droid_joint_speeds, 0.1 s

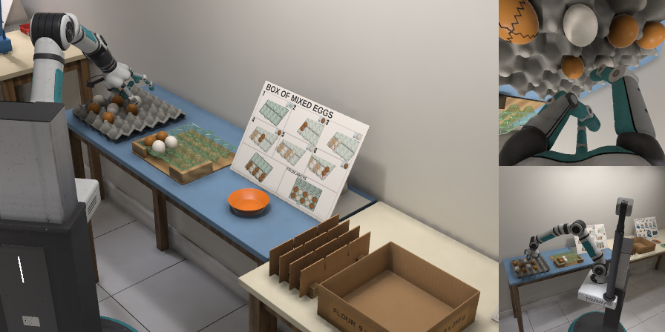R joints -4 27 94 -33 41 66, 722 -47 95, 39 -33 -86, 66 -56 51, 104, tips 0 28 100, 32 -11 146, 45 61 146, -45 61 146, -33 -11 146. Torso joints 506. Base. Camera -1527 -776 1137, 86 12 -50, 14 -99 0

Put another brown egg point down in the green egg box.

[0.00, 0.12, 0.01, -0.09, -0.11, 0.11, 0.35, 0.000, 0.000, 0.000, 0.000, 0.000, 0.000, 0.000, 0.000, 0.000, 0.000, 0.000, 0.000, 0.000, 0.000, 0.000, 0.000, 0.000, 0.000, 0.00]
